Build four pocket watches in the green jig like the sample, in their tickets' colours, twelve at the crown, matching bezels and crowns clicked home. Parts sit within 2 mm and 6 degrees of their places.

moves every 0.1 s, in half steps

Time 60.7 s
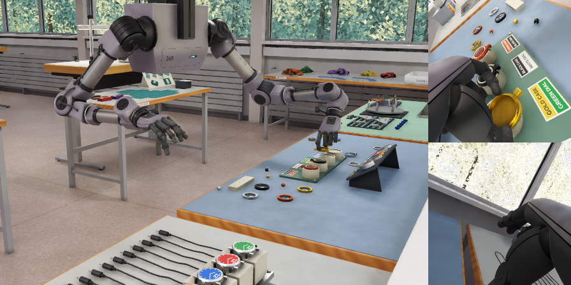C514 R471592612553578468547441435096t515488623i526605624m505606625r484606622l460602603e368574690 L613624721500600499547501588028t516482609i524424610m505455563r488457556l472460551e556575777

L517498468502558500500
L512500477502544500500
L507500487502528498500
L505500494502514498500
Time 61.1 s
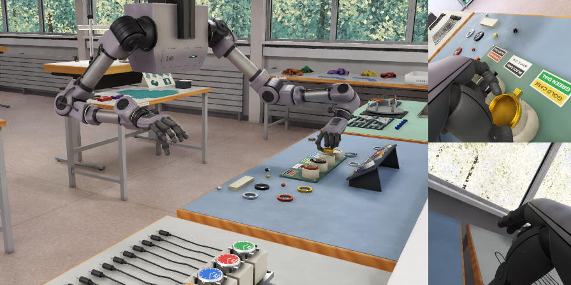C514 R471592612553578468547441435096t515488623i526605624m505606625r484606622l460602603e368574690 L616624715500600499575500566028t516482609i524424610m505455563r488457556l472460551e562570758

hold
hold
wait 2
L500500500
L500502500500502500500
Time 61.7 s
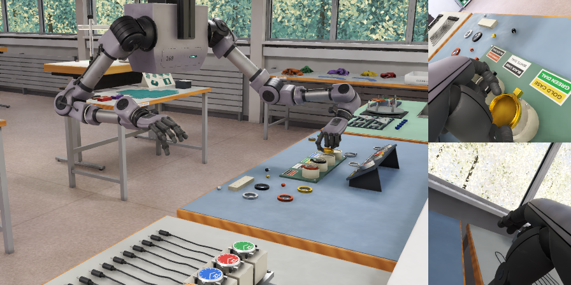C514 R471592612553578468548441435096t515488623i526605624m505606625r484606622l460602603e368574690 L616624715500600500575500566028t516482609i524424610m505455563r488457556l472460551e562570757

L500508500
L502514498500502500500
L502516498
L500514498
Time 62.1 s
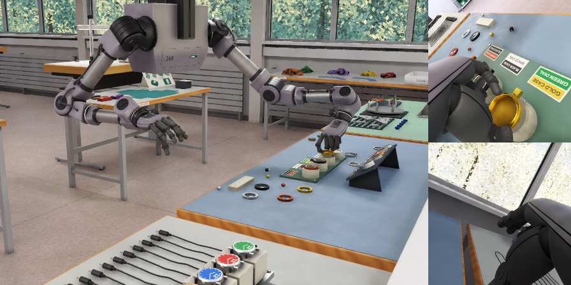C514 R471592612553578468548441435096t515488623i526605624m505606625r484606622l460602603e368574690 L616626715500600500576500564028t516482609i524424610m505455563r488457556l472460551e563569755

L500510500
L500508500
L500506500
L500504500
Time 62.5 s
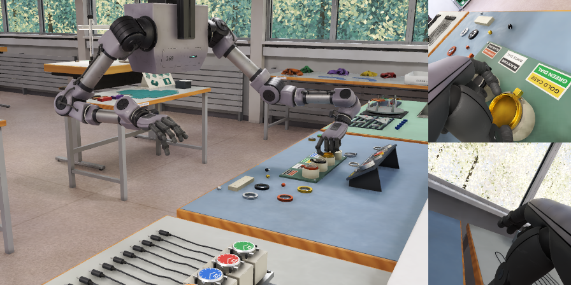C514 R471592612553578468548441435096t515488623i526605624m505606625r484606622l460602603e368574690 L616628715500600500576500565028t516482609i524424610m505455563r488457556l472460551e563569754

hold
hold
L502500500t500491498i499509497
Lt500497499i500503499
L500500500t500501500i500499500
